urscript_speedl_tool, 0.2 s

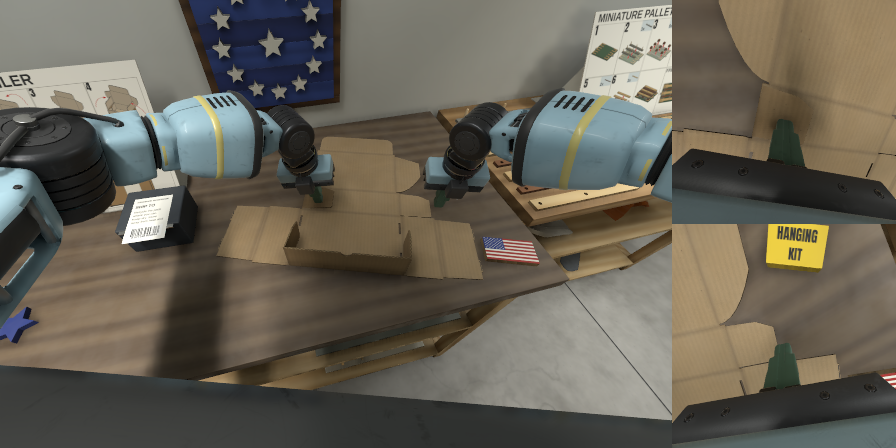R 237 471 426, 2 99 16, 100 -1 -9, 0. L -44 489 455, 19 97 16, 98 -18 -8, 0. Base. Head 4 53. Camera 510, 0 79 61, 100 0 0

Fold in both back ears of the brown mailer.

speedl(in_tool([-0.007, 0.014, 0.046, 0.00, 0.00, 0.00]), a=5) # right
rq_move(255) # right
speedl(in_tool([0.000, 0.000, 0.000, 0.00, 0.00, 0.00]), a=5) # left
rq_move(255) # left
set_base([0.000, 0.000, 0.00])
set_head([0.00, 0.00])
